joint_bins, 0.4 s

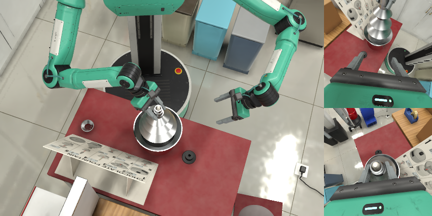R joints 47 19 -51 116 -136 86 17, 553 35 313, 37 49 -79, 79 -61 0, 43. L joints 42 59 -41 101 -71 76 -63, 552 273 298, -2 -72 -70, -100 2 0, 85. Torso joints 787. Camera 1126 -10 1683, -40 4 -92, 6 100 2

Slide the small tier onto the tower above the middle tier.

129 127 128 127 129 129 127 153 128 128 128 128 128 128 128 196 128
